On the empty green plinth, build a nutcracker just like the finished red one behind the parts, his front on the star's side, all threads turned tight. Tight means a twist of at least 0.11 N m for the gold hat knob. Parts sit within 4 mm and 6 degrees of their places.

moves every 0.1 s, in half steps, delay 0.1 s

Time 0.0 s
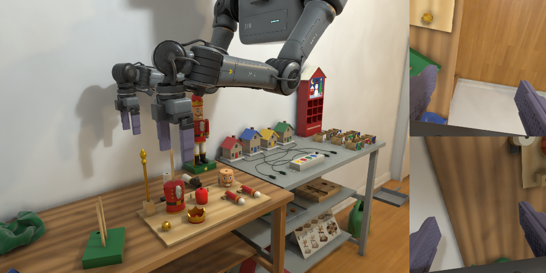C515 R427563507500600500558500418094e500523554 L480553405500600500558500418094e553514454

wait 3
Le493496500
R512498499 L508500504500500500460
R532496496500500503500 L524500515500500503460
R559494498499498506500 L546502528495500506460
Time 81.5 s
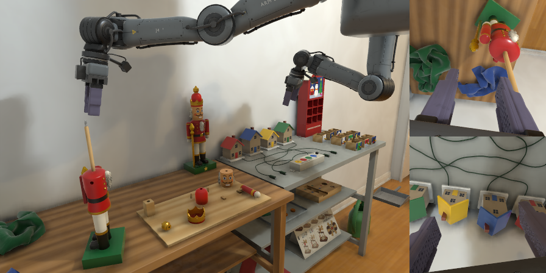C515 R603555592484596523440509420094e659532512 L419530437484598490555500416045e508478447

L510478434514482479500
L515504444512486483500
L512522463508492491500
L504528482505496496500e502520483
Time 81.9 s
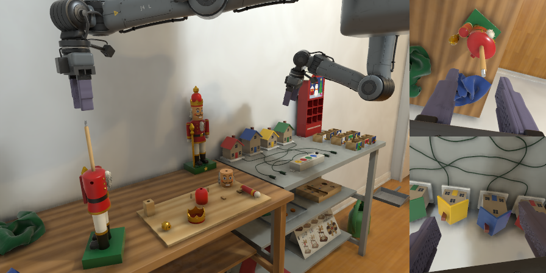C515 R603555592484596523440509420094e659532512 L422526423499600499565500424045e502462437

L501520494e504520495
Le502508499
hold
hold
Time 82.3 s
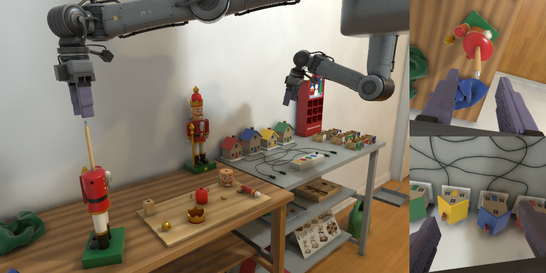C515 R603555592484596523440509420094e659532512 L422530422500600500566501425045e503465434

hold
hold
L500516500
L500534500
L503548500499500498500
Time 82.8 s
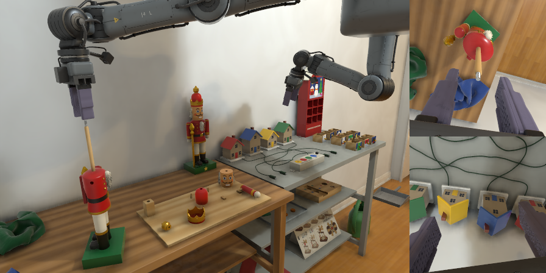C515 R603555592484596523440509420094e659532512 L422532422500600500566501424045e503466434

L500554500
L500556500
L500554500500500500460e508530494
L498542501500500500460
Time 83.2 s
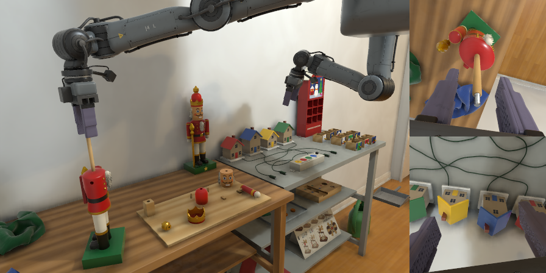C515 R603555592484596523440509420094e659532512 L422544422501600500566499424045e504470434

L500528500500500500460
L500514500
L500504500501500502461
L498500501
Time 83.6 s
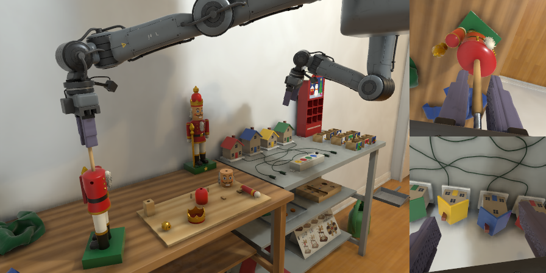C515 R603555592484596523440509420094e659532512 L422549422501600500566499424017e505473433

hold
hold
hold
L499488498
L499478498
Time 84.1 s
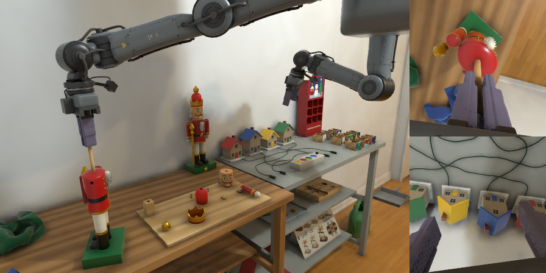C515 R603555592484596523440509420094e659532512 L422549422500600500566500424009e505474433

L498470501
L500468500
L500472500
L500478500
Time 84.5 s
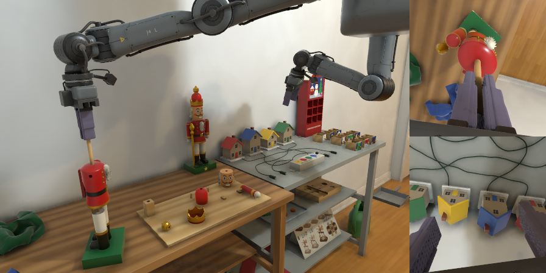C515 R603555592484596523440509420094e659532512 L422544422500600500566500424009e505472434

L500486500
hold
hold
hold
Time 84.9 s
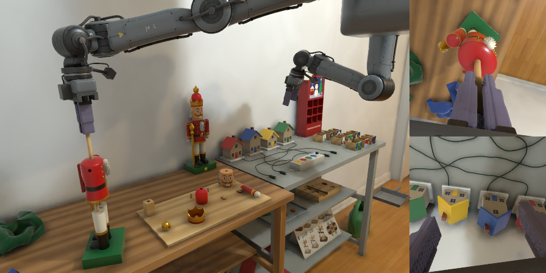C515 R603555592484596523440509420094e659532512 L422541422500600500565500424009e504472434

L499500498500514500500
L499500498500528500500
L500498500500540500500
L498498501500550500500
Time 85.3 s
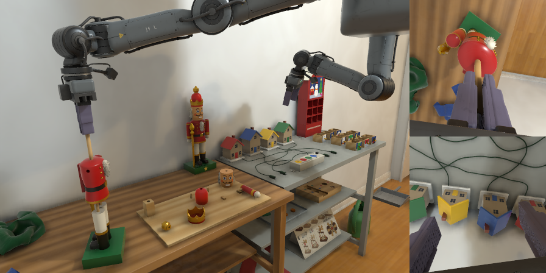C515 R603555592484596523440509420094e659532512 L422541422500600500554500416009e505472434

L498500501500558500500
L500498500500564500500
L500498500500572500500
L500498500500578500500
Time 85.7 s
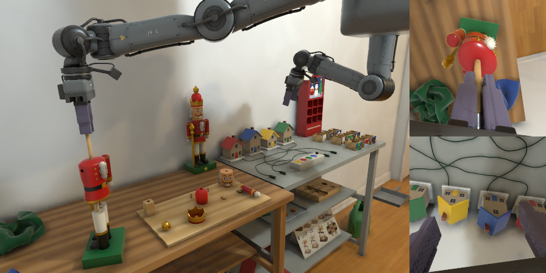C515 R603555592484596523440509420094e659532512 L422541422500600500511500401009e506477433

L500500500500582500500
L500500500500586500500
L500498500500590500500
L499498498500592500500
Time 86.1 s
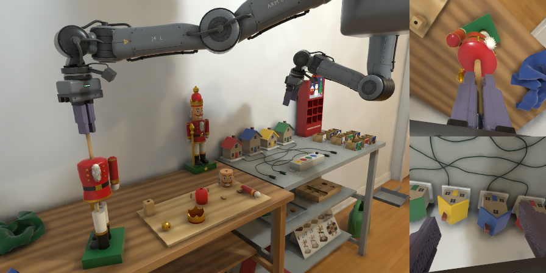C515 R603555592484596523440509420094e659532512 L422541422500600500449500414009e509484431

L499500498500590500500
L499498498500590500500
L500498500502590499500
L500498500502588499500
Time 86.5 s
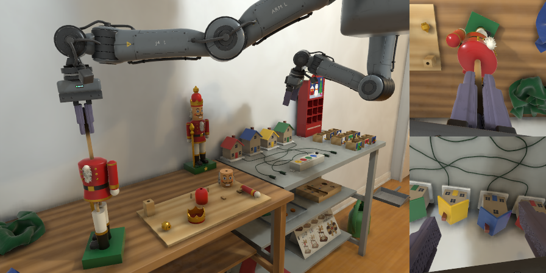C515 R603555592484596523440509420094e659532512 L422541422501600499406500467009e511489428

L497498500501584502500
L499498498501578502500
L500498500500572500500
L500498500500568500500
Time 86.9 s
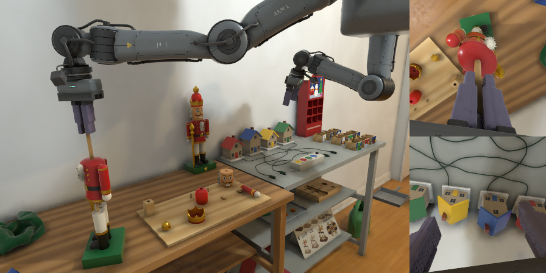C515 R603555592484596523440509420094e659532512 L422541422500600500404500529009e512490426

L500498500500560500500
L499498498500552500500
L500498500500544500500
L498498501502534499500
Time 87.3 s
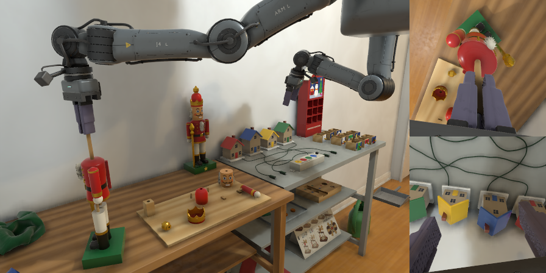C515 R603555592484596523440509420094e659532512 L422541422500600499426501567009e512490425

L500500500502518499500
hold
hold
hold
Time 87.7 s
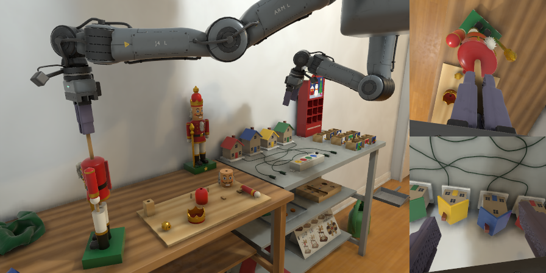C515 R603555592484596523440509420094e659532512 L422541422501600500435500576009e512489424

L497502500498500501500
L496506501
L497512500
L499514498e505508504
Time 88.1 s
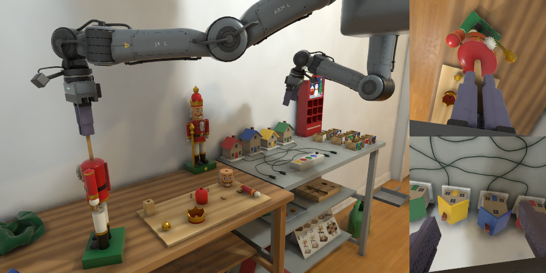C515 R603555592484596523440509420094e659532512 L422542422500600499435500576009e512489424

L499516498e506508505
L501516502e503504500
L500508500498500501500e500502497
hold
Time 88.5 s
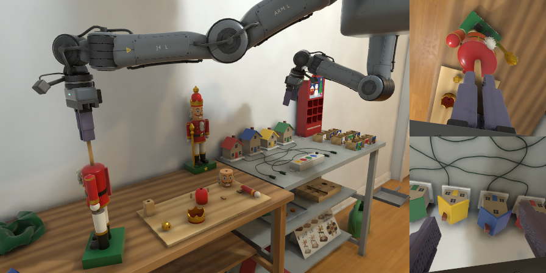C515 R603555592484596523440509420094e659532512 L422546422500600499435500576009e512490425

hold
hold
L500512500
L500524500500500500522
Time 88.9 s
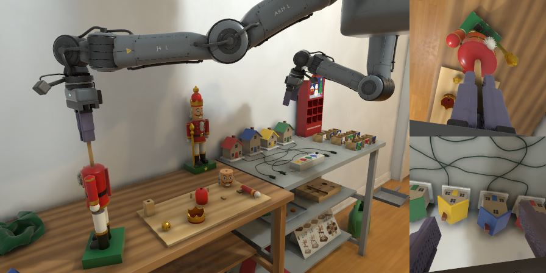C515 R603555592484596523440509420094e659532512 L422546422500600499434500576009e512490424

L500518500
L497504500
hold
L500502500
